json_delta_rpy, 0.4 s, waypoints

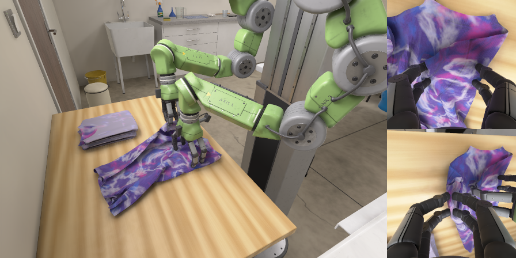R 282 -140 74, -2 26 -97, -8 96 26, 0, tips 19 -8 144, 18 8 143, -18 8 144, -18 -8 143. L 265 -4 20, 2 -4 -100, -32 95 -5, 89, tips 18 53 146, 18 -52 147, -18 -51 147, -18 52 146. Base. Camera 437 542 518, -27 -78 -57, -95 32 1

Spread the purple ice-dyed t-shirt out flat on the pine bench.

{"right": {"position": {"x": 0.0, "y": 0.1, "z": 0.1}, "thumb": {"thumb_x": -0.2, "thumb_y": 21.4, "thumb_z": -12.2}, "index": {"index_x": 0.0, "index_y": -30.4, "index_z": -19.4}, "middle": {"middle_x": 0.0, "middle_y": -31.1, "middle_z": -19.4}, "ring": {"ring_x": 0.0, "ring_y": 30.6, "ring_z": -19.1}}, "left": {"position": {"x": 0.3, "y": -4.1, "z": -1.8}, "rotation": {"roll": -0.3, "pitch": 0.1, "yaw": 0.0}, "grip": 0.77, "thumb": {"thumb_x": 0.0, "thumb_y": 5.6, "thumb_z": 0.0}, "index": {"index_x": 0.0, "index_y": -5.2, "index_z": 0.1}, "middle": {"middle_x": 0.0, "middle_y": -5.1, "middle_z": 0.1}, "ring": {"ring_x": 0.0, "ring_y": 9.1, "ring_z": 0.2}}, "base": {"forward": -0.2, "left": 0.0, "turn_left": 0.0}}
